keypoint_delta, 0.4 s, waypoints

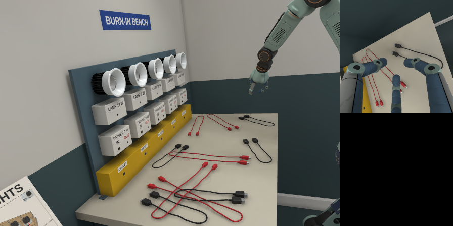R 437 310 1360, -9 83 55, 21 56 -80, 39, tips 0 -30 146, 23 13 147, -23 13 147. Base. Camera 1298, -3 27 96, 99 13 0

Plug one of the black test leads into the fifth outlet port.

R534603551458493484446455552t500521491i475485486m525485486
